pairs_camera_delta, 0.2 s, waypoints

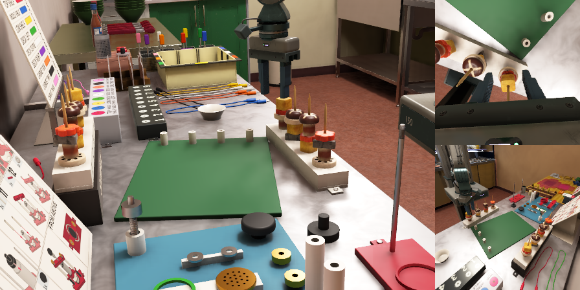R 130 -123 1142, 6 94 34, -66 -22 72, 50. Base. Camera 422, -5 -94 -35

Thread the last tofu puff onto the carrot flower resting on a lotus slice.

position x=-27 y=-21 z=-18 rotation rx=+0.4 ry=+6.3 rz=+2.4 grip=+31 | base forward=+0 left=+0 turn_left=+0.0
